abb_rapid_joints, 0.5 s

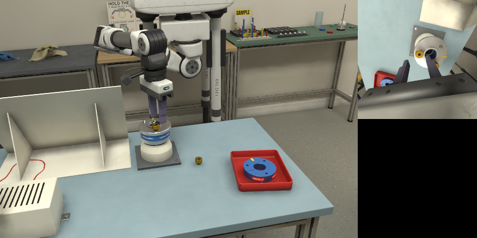R joints 73 114 -79 100 -64 96 92, 690 -145 168, -1 0 -100, -87 -49 0, 42. Torso joints 557. Base. Camera 1557 -156 588, -89 7 -45, 10 99 -4
MoveAbsJ [72.8,113.6,-78.6,100.2,-64.4,96.4,92.1], vmax, fine, tool0;
g_MoveTo 42.0;
Set_torso [556.7];
Set_base [0.0,0.0,0.0];

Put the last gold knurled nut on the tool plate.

MoveAbsJ [59.8,109.2,-76.6,100.2,-68.4,99.4,60.7], vmax, fine, tool0;
Set_torso [555.8];
